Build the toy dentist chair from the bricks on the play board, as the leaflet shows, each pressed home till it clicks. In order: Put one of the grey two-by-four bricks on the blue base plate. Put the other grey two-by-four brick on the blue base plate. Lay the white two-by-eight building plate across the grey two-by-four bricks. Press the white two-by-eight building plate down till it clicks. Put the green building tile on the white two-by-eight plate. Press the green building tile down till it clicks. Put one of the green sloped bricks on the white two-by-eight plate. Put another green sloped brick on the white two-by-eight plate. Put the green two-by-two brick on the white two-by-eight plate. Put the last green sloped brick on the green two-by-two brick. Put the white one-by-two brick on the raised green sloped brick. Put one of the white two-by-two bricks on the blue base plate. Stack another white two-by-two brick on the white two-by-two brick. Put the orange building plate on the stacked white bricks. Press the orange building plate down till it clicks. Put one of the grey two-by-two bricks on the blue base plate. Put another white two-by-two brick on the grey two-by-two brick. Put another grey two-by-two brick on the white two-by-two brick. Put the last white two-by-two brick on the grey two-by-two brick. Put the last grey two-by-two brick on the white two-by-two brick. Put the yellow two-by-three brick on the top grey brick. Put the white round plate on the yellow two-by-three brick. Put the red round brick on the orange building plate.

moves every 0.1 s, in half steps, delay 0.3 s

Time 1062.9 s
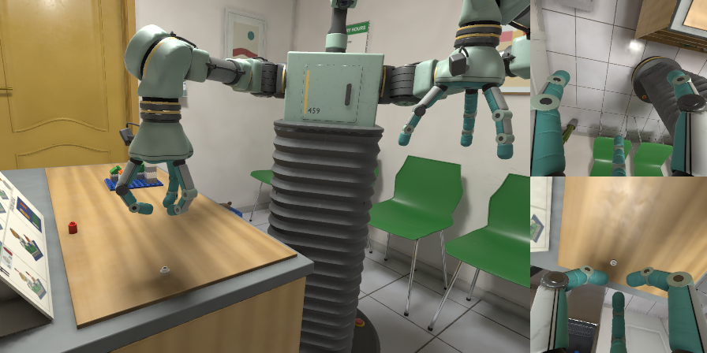C514 R461546370500600501589499546027t500476633i518510632m482510632e443477440 L581510382500600500402500522142t500582647i571459647m429459647e644463411

R499538504
R500518503
R500506503
R500502503
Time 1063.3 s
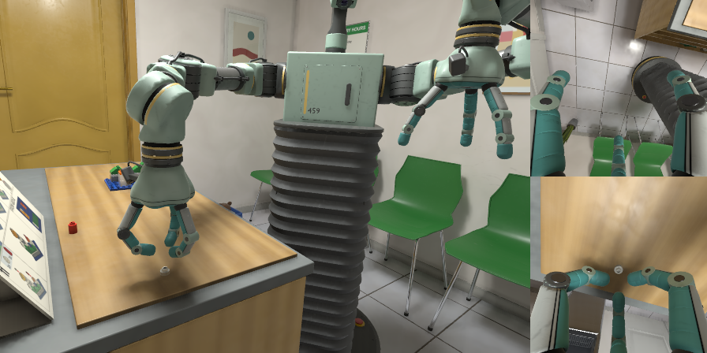C514 R461561367500600500589500546028t500478632i519511633m481511633e450487436 L581510382500600500402500522142t500582647i571459647m429459647e644463411

hold
R499498504
hold
hold
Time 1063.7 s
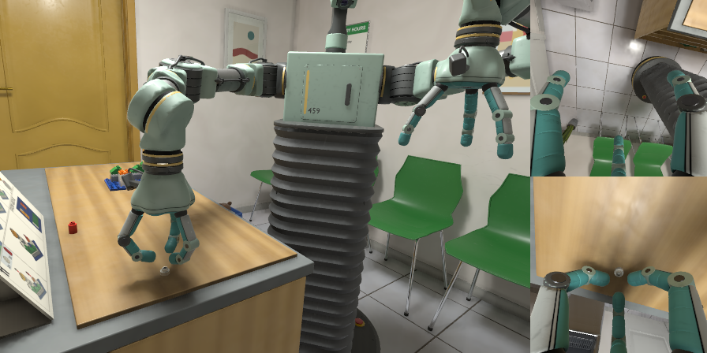C514 R461563367500600500589500546028t500478632i519511633m481511633e450489436 L581510382500600500402500522142t500582647i571459647m429459647e644463411

hold
hold
R498496506
hold
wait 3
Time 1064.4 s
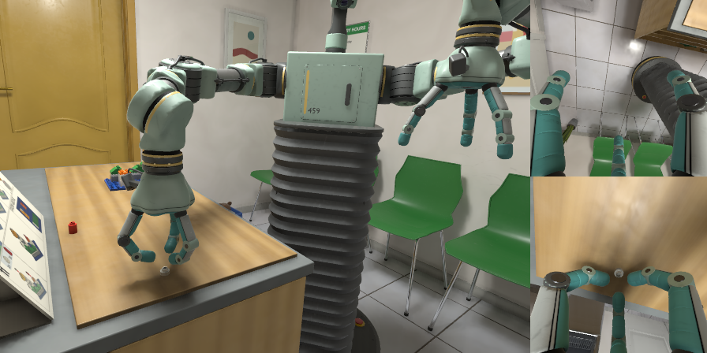C514 R461563367500600500589500546028t500478632i519511633m481511633e450489436 L581510382500600500402500522142t500582647i571459647m429459647e644463411

R499504504
R498510506
R498522506
R498530506
R501530506
R502524504
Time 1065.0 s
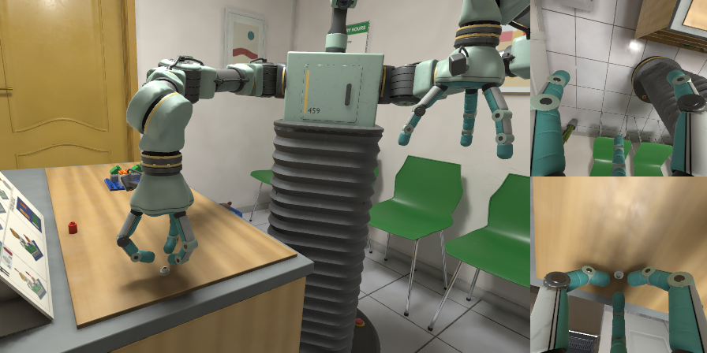C514 R461564367500600500589500546028t500478632i519511633m481511633e450489436 L581510382500600500402500522142t500582647i571459647m429459647e644463411

hold
hold
R499498504
hold
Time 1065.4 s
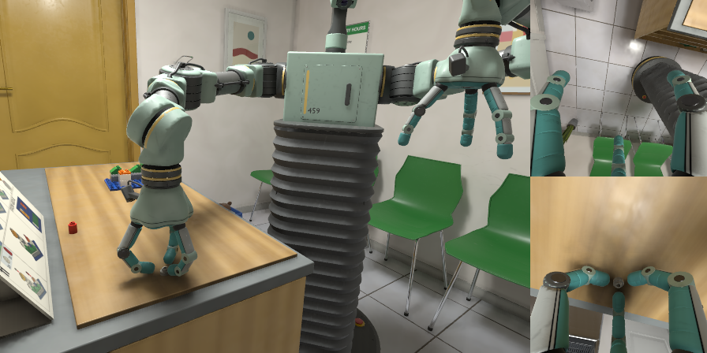C514 R461569368500600500589500546028t500478632i519511633m481511633e450492436 L581510382500600500402500522142t500582647i571459647m429459647e644463411

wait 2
Rt500504500i496498500m504498500
Rt500505500i496497500
Ri495497500m504497500
Rt500504500i495497500m504497500
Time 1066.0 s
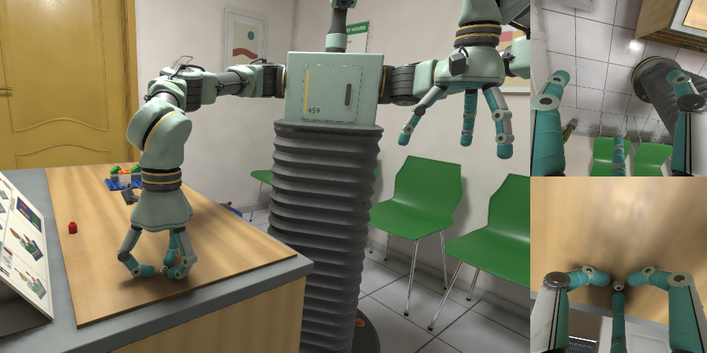C514 R460570368500600500589500546028t500478632i519511633m481511633e451493436 L581510382500600500402500522142t500582647i571459647m429459647e644463411

Rt500503500i495497500m504497500
Rt500504500i495497500m505498500
Rt500504500i495497500m505498500
Rt500504500i499500499m500500499
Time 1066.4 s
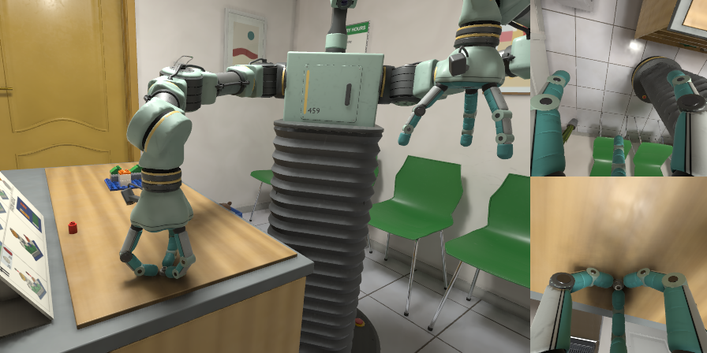C514 R460570368500600500589500546016t500483632i513508633m486508633e451493436 L581510382500600500402500522142t500582647i571459647m429459647e644463411

Rt500501499i497498497m503498498
Rt500502497i494497495m505497495
Rm505497497
Ri495498497
Rt500502499
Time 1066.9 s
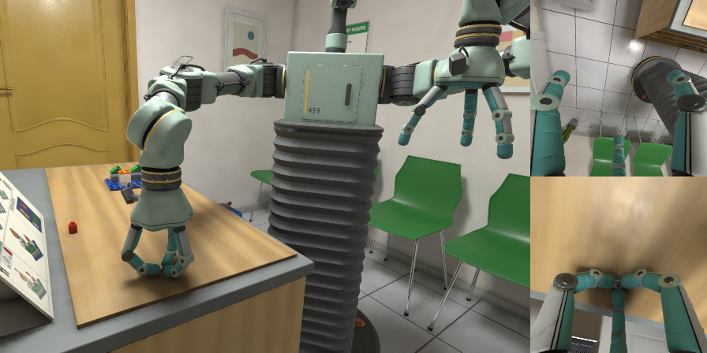C514 R460569368500600500589500546010t500486632i511506633m488506632e450493436 L581510382500600500402500522142t500582647i571459647m429459647e644463411

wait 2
R500492503
R500486503
R500472503
R500460503
R499436504
R498416509
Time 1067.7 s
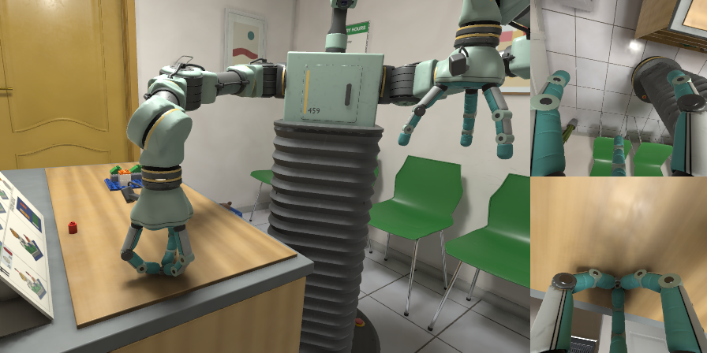C514 R461568368500600500589500546010t500486632i511506632m489506632e450492436 L581510382500600500402500522142t500582647i571459647m429459647e644463411

R488400534
R474398567500502500500
R455420606
R444448632501504498500
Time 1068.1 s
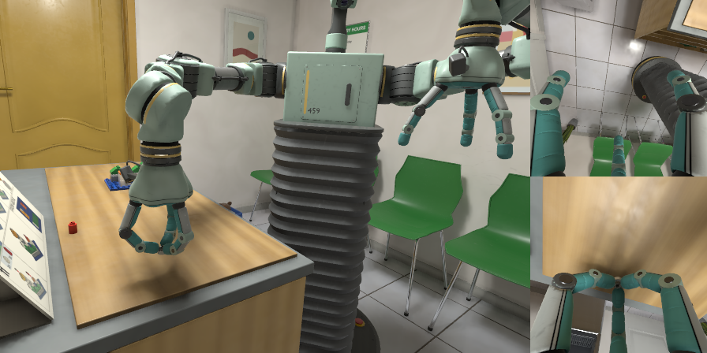C514 R460558368500600500589500546010t500486632i511506632m489506632e448487437 L581510382500600500402500522142t500582647i571459647m429459647e644463411

R438472648
R437480650501504498500
R437480650501504498500
R437480650503506500500
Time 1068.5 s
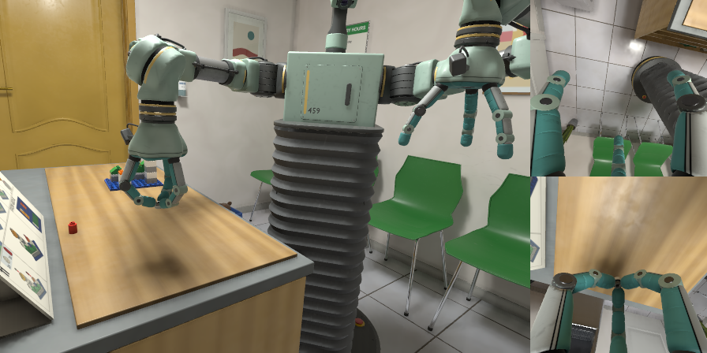C514 R453545386500600499590501544010t500486632i511506632m489506632e432477450 L581510382500600500402500522142t500582647i571459647m429459647e644463411

R440480650503506500500
R440480650502506501500
R438480648500506500500
R438480648501506498500
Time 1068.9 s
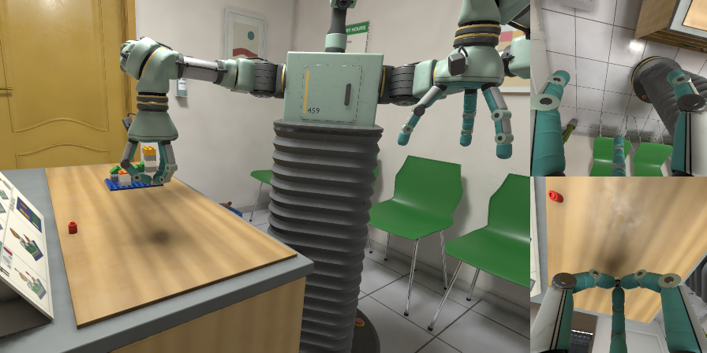C514 R442542411500600500591500542010t500486632i511506632m489506632e415475473 L581510382500600500402500522142t500582647i571459647m429459647e644463411

R438480648501506498500
R440480650503506500500
R440480647
R441480648502504501500
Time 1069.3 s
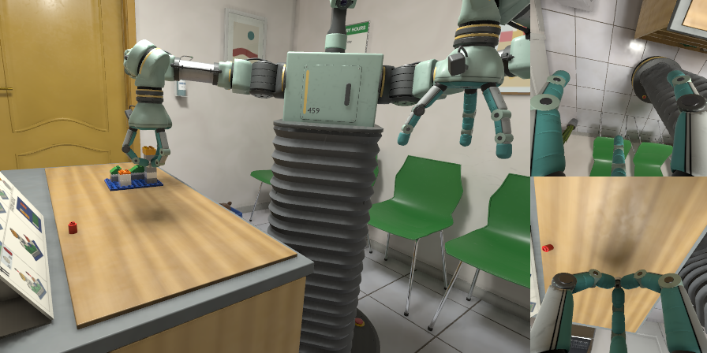C514 R431539437500600499592500539010t500486632i511506632m489506632e406475500 L581510382500600500402500522142t500582647i571459647m429459647e644463411

R441480648502504501500
R440480647500506500500t500503498i496497498e540546644
R442480641
R447482632501504498500
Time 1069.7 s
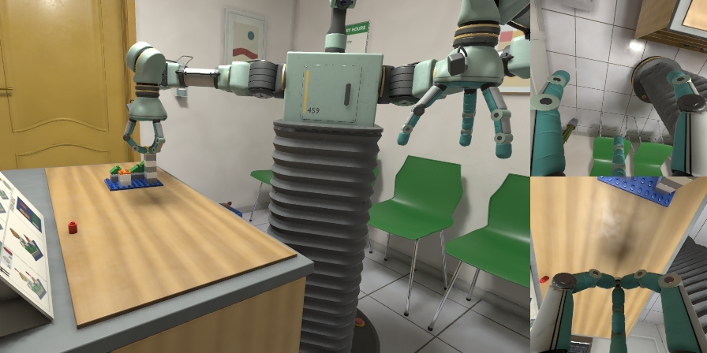C514 R421536463500600500593500536010t500486632i511506632m489506632e406480529 L580510382500600500402500522142t500582647i571459647m429459647e644463411

R457486610
R467490584
R479496558
R486504540
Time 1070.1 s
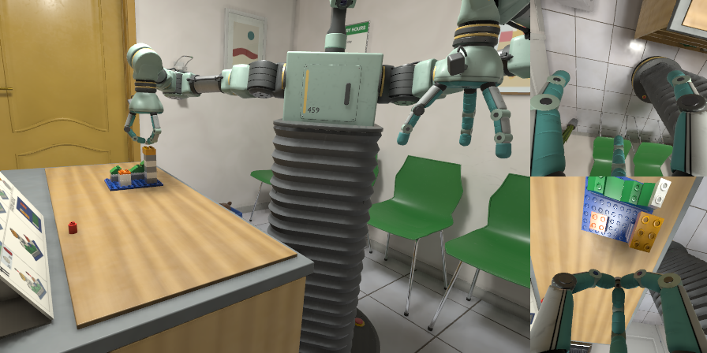C514 R410533487501600499594499533010t500486632i511506633m489506632e414488554 L580510383500600500402500522142t500582647i571459647m429459647e644463411

R492510522
R498514509
R500512503
R503510500
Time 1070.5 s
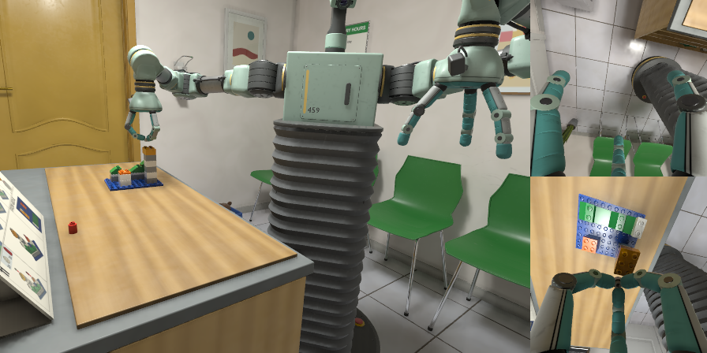C514 R406533497501600500594499533010t500486632i511506633m489506632e420488564 L580510382500600500402500522142t500582647i571459647m429459647e644463411

R502506501
hold
R503500503
hold
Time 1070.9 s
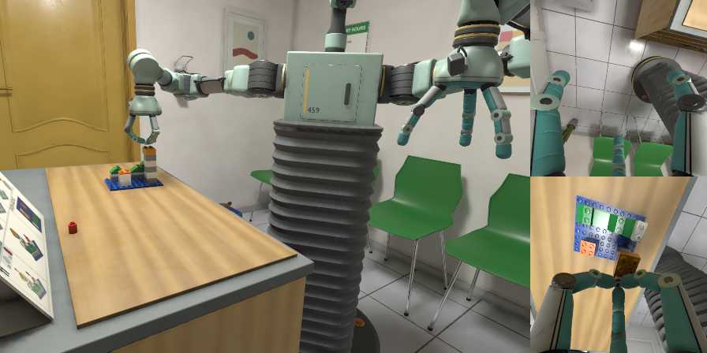C514 R406536498501600500594499533010t500486632i511506633m489506632e421488565 L580510382500600500402500522142t500582647i571459647m429459647e644463411

hold
hold
hold
hold
R503496500
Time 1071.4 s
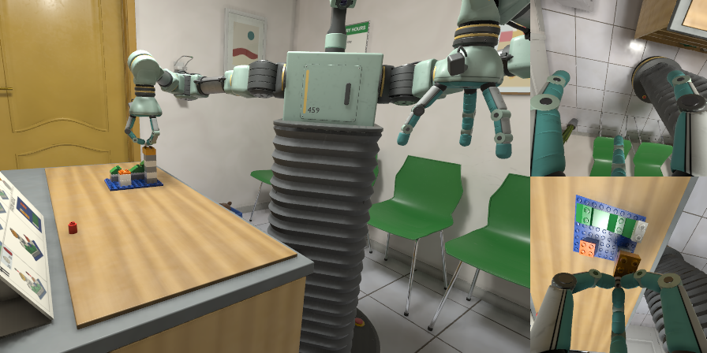C514 R406536498501600500594499533010t500486632i511506633m489506632e421488565 L580510382500600500402500522142t500582647i571459647m429459647e644463411

R504498498
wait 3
R503498503502502501500
R505500504e496504492
R505502504503500500500e497506495
R503502503
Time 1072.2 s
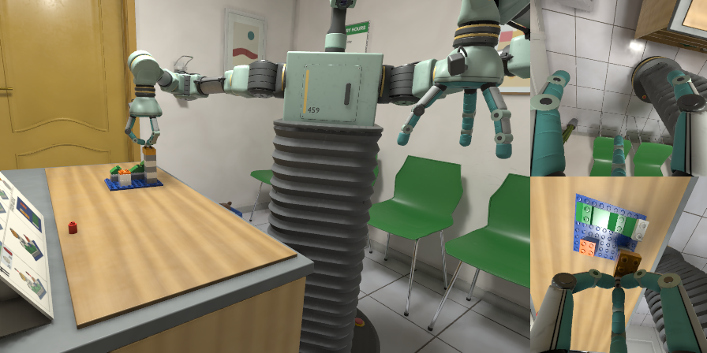C514 R406536497501600500594499533010t500486632i511506633m489506632e421488565 L580510382500600500402500522142t500582647i571459647m429459647e644463411

R502502501
R502504501
hold
R502502501
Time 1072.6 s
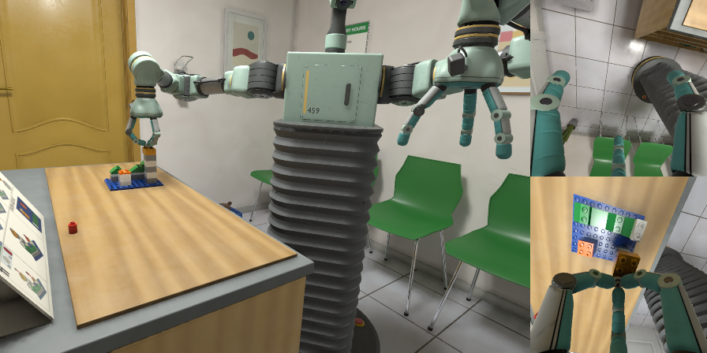C514 R407537497501600502594499533010t500486632i511506633m489506632e421489565 L580510382500600500402500522142t500582647i571459647m429459647e644463411

hold
Ri496497497m503498498
hold
hold
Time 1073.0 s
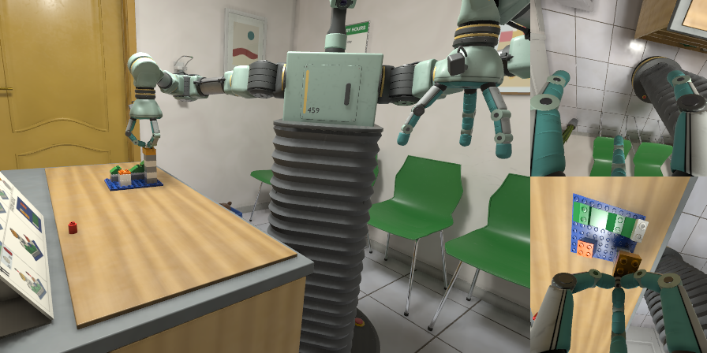C514 R407538497501600502594498533010t500486632i511506633m489506632e421489565 L580510382500600500402500522142t500582647i571459647m429459647e644463411

R502502501
R502506501
R502508501
R500508503
R502508504
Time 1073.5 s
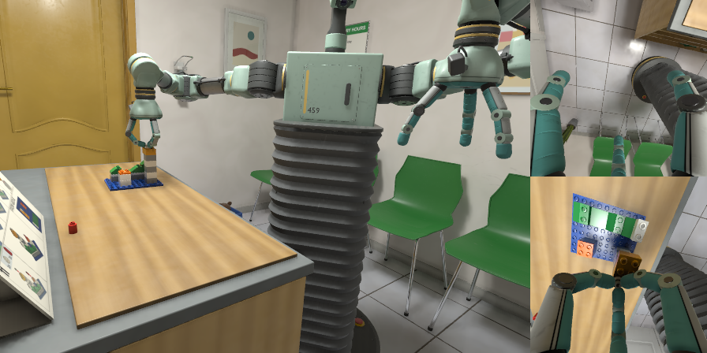C514 R407538497501600502594498533010t500486632i511506633m489506632e421489565 L580510382500600500402500522142t500582647i571459647m429459647e644463411

R502510504
hold
R500508503
R500502503
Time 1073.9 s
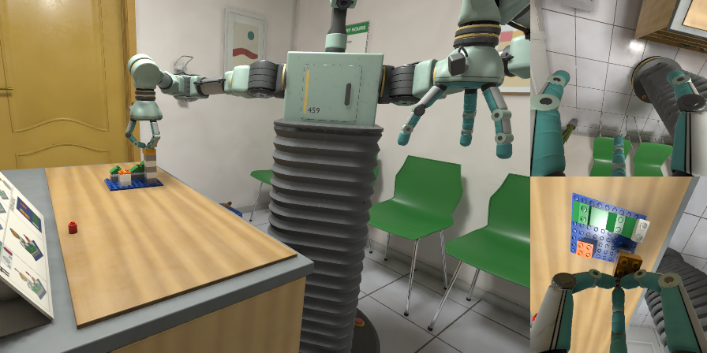C514 R407539497501600501594499533010t500486632i511506632m489506632e421490565 L581510382500600500402500522142t500582647i571459647m429459647e644463411

R502498501
hold
hold
R503498503
hold
